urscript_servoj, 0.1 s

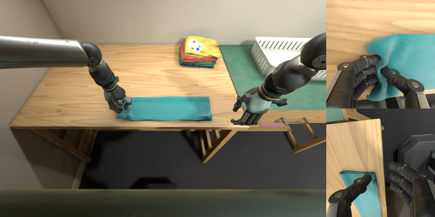R joints 122 69 -122 128 -72 7 -32, 429 -302 117, 10 13 -99, -100 1 -10, 35, tips 0 -27 145, 23 26 147, 0 26 147, -23 26 147. L joints 104 38 -123 100 -57 10 -119, 534 198 18, 0 -14 -99, -1 -99 14, 6, tips 0 9 142, 23 -10 145, 0 -15 146, -23 -10 144. Torso joints 660. Base. Head 0 55. Camera 126 -1 596, 57 0 -82, 0 -100 0
servoj([2.1315, 1.2025, -2.1348, 2.2422, -1.2560, 0.1160, -0.5542]) # right
rq_move(183) # right
set_thumb([0.000, -0.027, 0.145]) # right
set_index([0.023, 0.026, 0.147]) # right
set_middle([0.000, 0.026, 0.147]) # right
set_ring([-0.023, 0.026, 0.147]) # right
servoj([1.8104, 0.6704, -2.1546, 1.7459, -0.9869, 0.1798, -2.0831]) # left
rq_move(242) # left
set_thumb([0.000, 0.009, 0.142]) # left
set_index([0.023, -0.010, 0.145]) # left
set_middle([0.000, -0.015, 0.146]) # left
set_ring([-0.023, -0.010, 0.144]) # left
set_torso([0.660])
set_base([0.000, 0.000, 0.0000])
set_head([0.0010, 0.9604])

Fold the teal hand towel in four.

servoj([2.1322, 1.2024, -2.1345, 2.2420, -1.2564, 0.1169, -0.5541]) # right
set_index([0.023, 0.025, 0.147]) # right
set_ring([-0.023, 0.025, 0.147]) # right
servoj([1.8056, 0.6710, -2.1557, 1.7455, -0.9828, 0.1799, -2.0845]) # left
rq_move(255) # left
set_thumb([0.000, 0.002, 0.139]) # left
set_index([0.023, -0.007, 0.144]) # left
set_middle([0.000, -0.008, 0.144]) # left
set_ring([-0.023, -0.009, 0.144]) # left
set_base([0.000, 0.000, 0.0004])
set_head([0.0010, 0.9584])
